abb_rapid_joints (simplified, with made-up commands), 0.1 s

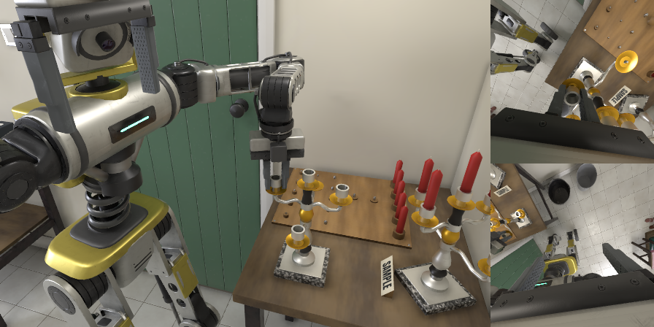R joints 164 40 -116 98 -33 109 -125, 286 -187 533, 0 0 -100, 0 -100 0, 110. L joints 86 53 -79 131 -86 97 -163, 322 175 224, 0 0 -100, 87 49 0, 26. Torso joints 456. Base. Camera 571 -433 648, -41 77 -50, 89 45 -3
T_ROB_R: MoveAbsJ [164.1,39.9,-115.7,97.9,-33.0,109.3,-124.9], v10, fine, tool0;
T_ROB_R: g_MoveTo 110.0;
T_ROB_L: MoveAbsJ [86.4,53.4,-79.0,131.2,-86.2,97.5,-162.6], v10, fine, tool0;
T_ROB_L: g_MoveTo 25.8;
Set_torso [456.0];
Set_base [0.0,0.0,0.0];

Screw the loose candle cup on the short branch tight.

T_ROB_L: MoveAbsJ [86.4,53.3,-79.0,131.0,-86.2,97.5,-162.8], v10, fine, tool0;
T_ROB_L: g_MoveTo 39.8;
Set_base [-0.1,0.0,0.0];
